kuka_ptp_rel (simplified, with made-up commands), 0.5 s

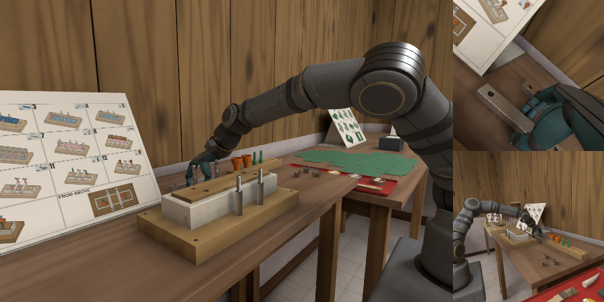R joints 121 -43 118 88 58 38 -18, 593 161 14, 0 14 -99, 100 0 0, 33, tips 13 17 104, 20 62 105, 5 62 105. Torso joints 416. Base. Camera 90 598 238, 66 -72 -18, -74 -67 -1

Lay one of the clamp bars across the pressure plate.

GRIP(17.7)
SET_thumb({thumb_x 0.2, thumb_y 7.3, thumb_z 0.1})
SET_index({index_x 0.0, index_y -7.3, index_z 0.0})
SET_middle({middle_x 0.0, middle_y -9.3, middle_z 0.2})
